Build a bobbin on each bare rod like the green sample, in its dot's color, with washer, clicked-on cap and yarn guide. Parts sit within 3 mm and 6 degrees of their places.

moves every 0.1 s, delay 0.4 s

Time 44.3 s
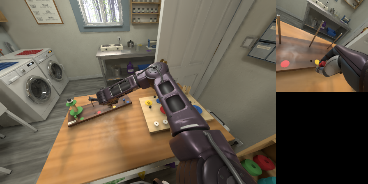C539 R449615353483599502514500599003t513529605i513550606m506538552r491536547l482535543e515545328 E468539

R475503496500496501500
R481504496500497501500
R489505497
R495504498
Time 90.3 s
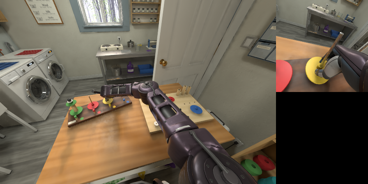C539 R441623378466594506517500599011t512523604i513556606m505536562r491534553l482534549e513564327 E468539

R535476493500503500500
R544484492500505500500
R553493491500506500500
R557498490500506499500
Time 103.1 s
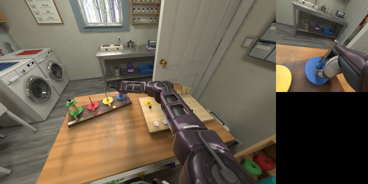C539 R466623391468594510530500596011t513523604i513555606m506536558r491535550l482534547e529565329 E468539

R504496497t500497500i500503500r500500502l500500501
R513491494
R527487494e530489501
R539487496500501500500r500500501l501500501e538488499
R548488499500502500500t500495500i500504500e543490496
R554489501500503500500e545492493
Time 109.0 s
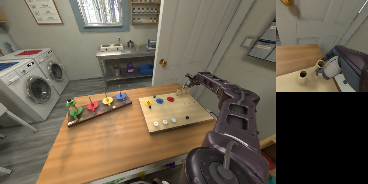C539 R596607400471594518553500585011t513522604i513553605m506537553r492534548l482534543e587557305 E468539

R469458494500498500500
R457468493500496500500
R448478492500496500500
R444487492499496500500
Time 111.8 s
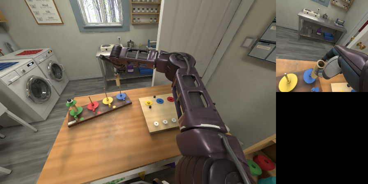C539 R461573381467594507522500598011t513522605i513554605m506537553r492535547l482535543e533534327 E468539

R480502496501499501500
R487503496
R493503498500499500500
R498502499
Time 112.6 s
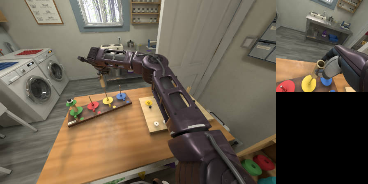C539 R441573379466594505517501599011t513522605i513554605m506537553r492535547l482535543e515535326 E468539

hold
hold
hold
R501499498
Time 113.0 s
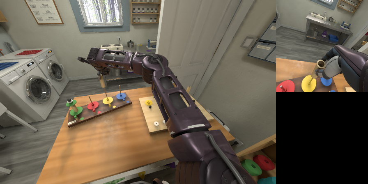C539 R441574379466594506517500599011t512522605i513554605m506537553r492535547l482535543e515535326 E468539

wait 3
R499506499
R499514499
R499528499
R500538499e499516504
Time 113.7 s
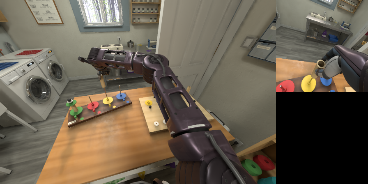C539 R441574378466594506517500599011t512522605i513554605m506537553r492535547l482535543e515535326 E468539

R500545499
R500544498
R500538498
R500528499
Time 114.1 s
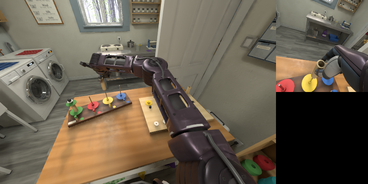C539 R441581379466594506517500599011t513522605i513554605m506537553r492535547l482535543e515538327 E468539

R499518499
R499509498
R500505498500497500500
R500503499500493500500
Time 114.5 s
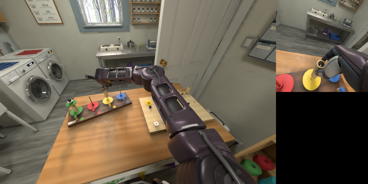C539 R441599378466594506517500599011t512522605i513554605m506537553r492535547l482535543e515548328 E468539

R500503500500490500500
R500502500500488500500e506500502
R500502499500487500500
R500504499500488500500
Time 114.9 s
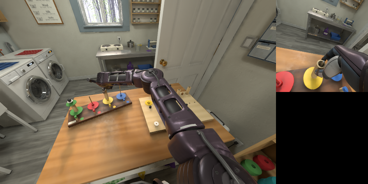C539 R441603378466594505514500599011t512522605i513554605m506537553r492535547l482535543e515550328 E468539

R500507499500492500500
R500509499
R500506499
hold
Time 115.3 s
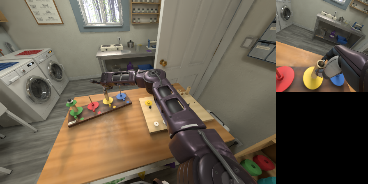C539 R441604378466594498495500600011t513522605i513554605m506537553r492535547l482535543e519551329 E468539

hold
hold
Rt501508498i501493498
Rt499500500i500499500
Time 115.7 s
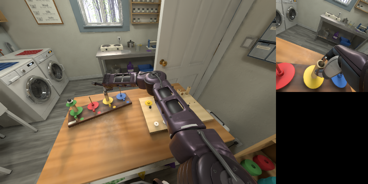C539 R441607379466594497493500600011t513522605i513554605m506537553r492535547l482535543e519552329 E468539

Rt500498500i500502500
Rt500496500i500504500
Rt500496500i500504500
hold
Rt500499500i500502500m500499504r500499503l500499503
Rt500501500m500500505
R505497499t500498500i500504500m499501506r500499506l501498505
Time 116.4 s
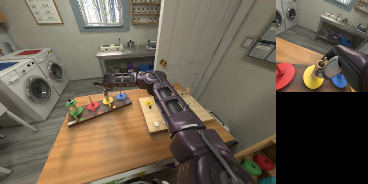C539 R441607379466594497493500600016t512519605i513557605m506537553r492535547l482535543e519552329 E468539

R514491499m499500505l500500503
R523480500m500500504
R526467501500502501500m500499503r500500502l500500501
R533467502500506501500m500500502r500500502l500500501e531482500
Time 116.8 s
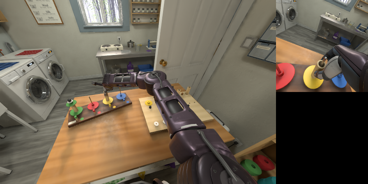C539 R441607379466594497493500600018t512518605i512559605m506537557r492534550l482534545e520552329 E468539

R545478504500510501500e539485498
R555492505500513501500l500500501e543492497
R559500506500515501500l501499501
R559503505500515502500l501499501
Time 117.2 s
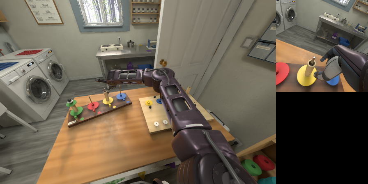C539 R450598379465594498495500600022t512515605i512563606m505537561r492534554l482534548e530547329 E468539

R558505505500515502500
R558505505500515501500
R558504506500515501500
R558504506500515501500e536503485
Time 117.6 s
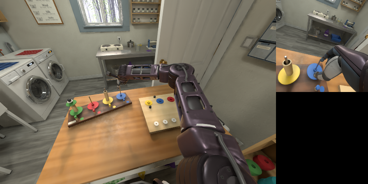C539 R469594382464593504511500599022t512515605i513563606m505537562r492534555l482533549e544545328 E468539

R559504506501515501500e534504484
R559504506501515502500e532505483
R558504505501515502500
R558504506501516501500
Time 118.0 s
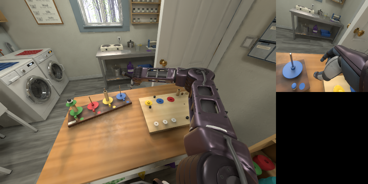C539 R493596385463592512531500595022t512515605i513563606m505537562r492534555l482533550e561547324 E468539

R557504506501515501500
R558505506501515501500
R559505506501515501500
R558504506501515501500
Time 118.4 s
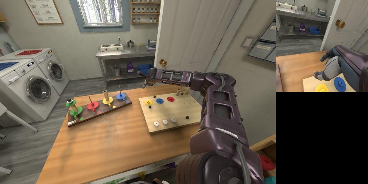C539 R517598388464591521550500586022t512515605i513563606m505537562r492534555l482533550e574549317 E468539

R557504506502516501500
R558504506502516501500
R557504506502515501500
R558504506501515500500
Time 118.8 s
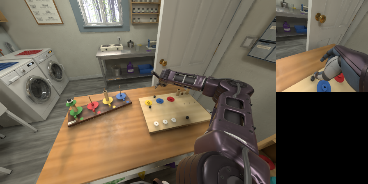C539 R543600391468590530569501572022t512515605i513563606m505537562r492534555l482533550e585553308 E468539

R558504506501515500500
R557504507502515500500
R557505507502516501500
R555505506502515501500
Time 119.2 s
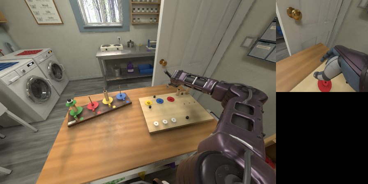C539 R567602394474589538583501556022t512515605i513563606m505537562r492534555l482533550e590554303 E468539

R551505505502514500500
R542505504502512499500
R530506503501509500500e492500509
R518506502501505500500e494499508
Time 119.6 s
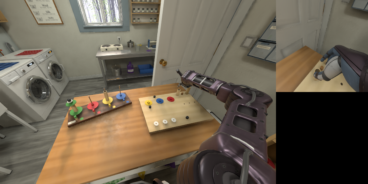C539 R588604397481588544592501540022t512515605i513563606m505537562r492534555l482533550e590555303 E468539

R507504501e496500505
R501502500e498501503
R499501499e499500502
hold
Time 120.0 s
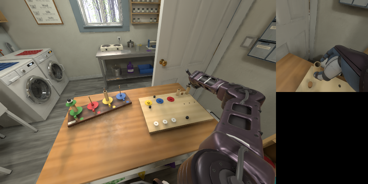C539 R607607399488587548597501523022t512515605i513563606m505537562r492534555l482533550e587555305 E468539

hold
hold
hold
hold
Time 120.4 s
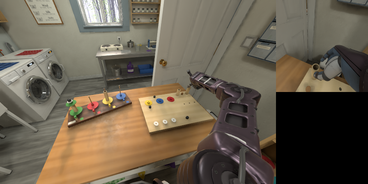C539 R608608399488587549597500522022t512515605i513563606m505537562r492534555l482533550e587555306 E468539

hold
R498499499
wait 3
R498507503
R497515507t501506500i500494500
R496517508
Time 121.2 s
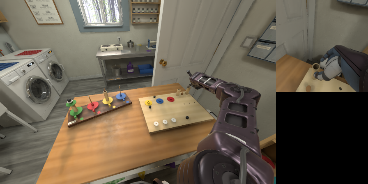C539 R608608400488587549597500522022t512515605i513563606m505537562r492534555l482533550e587555306 E468539

R497513504i500494500
R499507500t500505500i500494500
Rt500505500i500494500
R499500499t500505500i501493500
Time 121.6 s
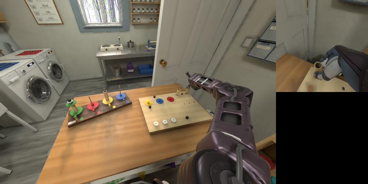C539 R607612402488587549597500523019t512518605i513561606m505537562r492534555l482533550e585556308 E468539

R499500499t500504499i501494499
Rt501509497i502489496m500500498r500500498l500500499
Rt501515495i502484494m500500497l500500498
Rt501516495r500500497
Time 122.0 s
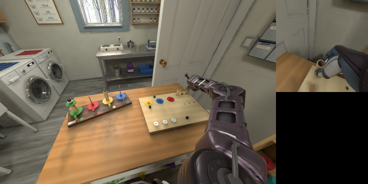C539 R607615402488587549597500522012t513522605i513555606m505537562r492534555l482533550e582557311 E468539

R499495499t501517495m500500497l501500498
R499489499r500500498l501500498
R499478498m500500497r500500498
R499467498
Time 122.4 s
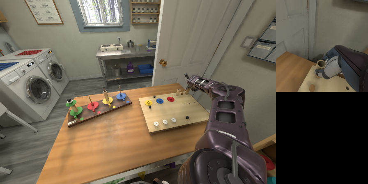C539 R607615402488587549597500523010t513523604i513553605m505537560r492534554l482533548e582557310 E468539

R492463498500499499500m500500497r500500498l500500498
R479466497500496499500
R464473497500493500500
R453480496500490500500m500500498r500500498l500501498
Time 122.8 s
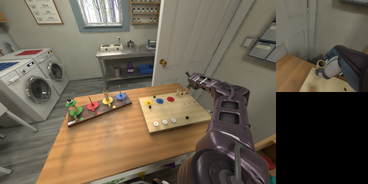C539 R607607402489587549597500522010t513523604i513553605m505537557r492534551l483533546e584555308 E468539

R446486495500488500500
R443489495500488500500
R442491495500488500500
R442492495500487500500m500501499r499501499l500501500
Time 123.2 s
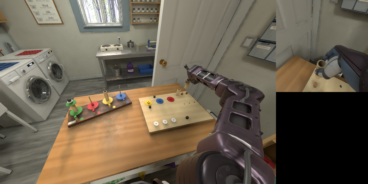C539 R595596401485587547595500530010t513523604i513553605m505537554r492533550l482533544e588553305 E468539

R443493495500487501500
R443492495500488501500
R442492495500488500500
R443492495500488500500r500501499e485490512
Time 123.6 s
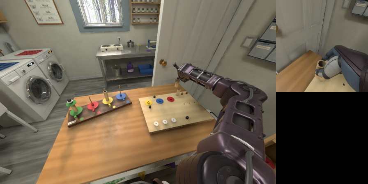C539 R572593400478587544589499546010t513523604i513553605m505537553r492534548l482534543e587553306 E468539

R443492495500487500500e484488513
R443491495500487500500
R443492495500488500500
R443492495499488501500
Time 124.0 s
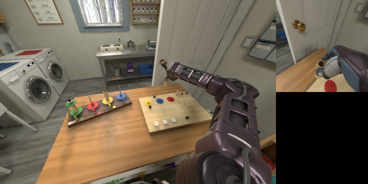C539 R549590398470587540580499560010t513523604i513553605m505538552r491535548l482535543e583551310 E468539

R442492495500488501500
R443492495500488500500
R442492495500487500500e471490515
R443492495500487500500
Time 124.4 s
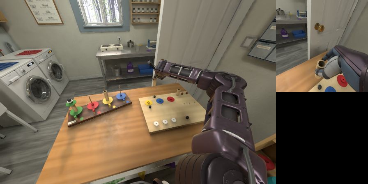C539 R526586396464587534568500573010t513523604i513553605m505538552r491535547l482535543e575547316 E468539

R444491495500488500500
R443492495500488500500
R443492495500488500500
R444492495501488500500e464493509
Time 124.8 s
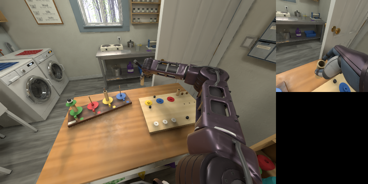C539 R503584394458587527555500584010t513523604i513553605m505538552r491535547l482535543e563544322 E468539

R450493495501489501500
R460494495500492501500
R471497496500494500500
R479500497500495500500
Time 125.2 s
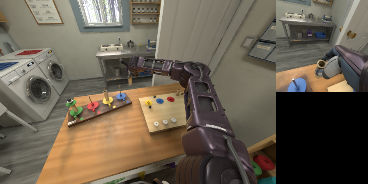C539 R480581392455587520540500592010t513523604i513553605m505538552r491535547l482535543e549541327 E468539

R486503498
R493503498
R499502499
hold
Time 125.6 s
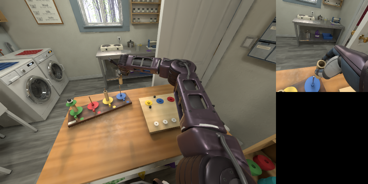C539 R467580391453587515531500595010t513523604i513553605m505538552r491535547l482535543e540541328 E468539

hold
hold
hold
hold
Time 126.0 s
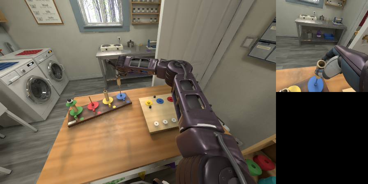C539 R465581391452587515530500595010t513523604i513553605m505538552r491535547l482535543e539542329 E468539

hold
hold
R500499498
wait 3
R500504499
R499511499
R499523499
R499532499e500512501
R500539499
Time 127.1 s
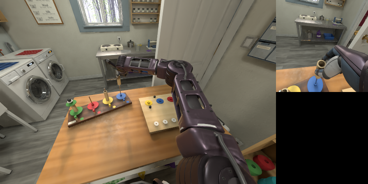C539 R465581391452587515530500595010t513523604i513553605m505538552r491535547l482535543e539542329 E468539

R499539499
R499534498
R500524498t502516495r500501500
R500515498
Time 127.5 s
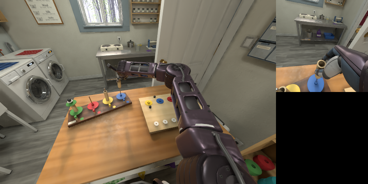C539 R465589391452587515530500595010t513523604i513553605m505538552r491535547l482535543e538545329 E468539

R500509499501499500500
R499505499501496500500
R500503499500493500500
R500503499500490500500
